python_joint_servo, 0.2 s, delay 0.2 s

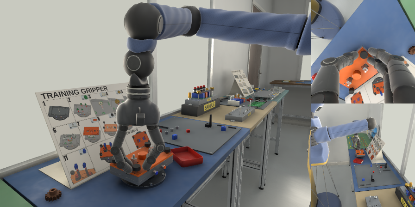R joints 102 -3 -97 108 -78 7 159, 541 253 79, 3 3 -100, 75 66 4, 25, tips 0 -25 176, 15 23 178, -15 23 178. Torso joints 664. Base. Camera 185 647 342, 59 -79 -19, -80 -60 -1
arm.servo_j([1.776, -0.052, -1.696, 1.883, -1.362, 0.115, 2.783])
arm.gripper.move(0.025)
arm.move_thumb(0.000, -0.025, 0.176)
arm.move_index(0.015, 0.023, 0.178)
arm.move_middle(-0.015, 0.023, 0.178)
torso.move(0.664)
base.move(0.000, 0.000, 0.000)

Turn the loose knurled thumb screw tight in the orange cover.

arm.servo_j([1.802, -0.048, -1.719, 1.888, -1.323, 0.135, 2.481])
arm.gripper.move(0.026)
arm.move_thumb(0.000, -0.025, 0.177)
arm.move_index(0.015, 0.024, 0.179)
